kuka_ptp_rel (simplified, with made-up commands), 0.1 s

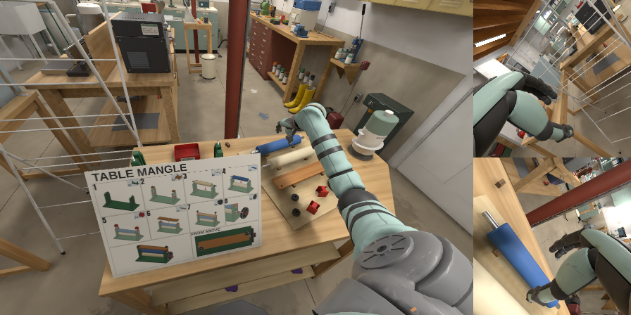R joints 26 49 17 82 58 -83 12, 548 -567 141, 6 -26 -96, 100 -5 8, 65, tips 13 1 104, 18 78 106, 3 78 105. L joints 124 116 -110 124 -127 46 -143, 496 397 362, 39 0 -92, -92 0 -39, 46, tips 12 -10 105, 17 -69 106, 3 -69 105. Torso joints 232. Base. Head -31 37. Camera 139 -45 601, 59 -42 -69, -52 -85 7

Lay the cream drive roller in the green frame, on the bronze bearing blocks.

R: PTP_REL {A1 -1.47, A2 0.35, A3 0.49, A4 -1.05, A5 0.57, A6 0.71, A7 -1.64}
R: GRIP(65.0)
L: GRIP(46.1)
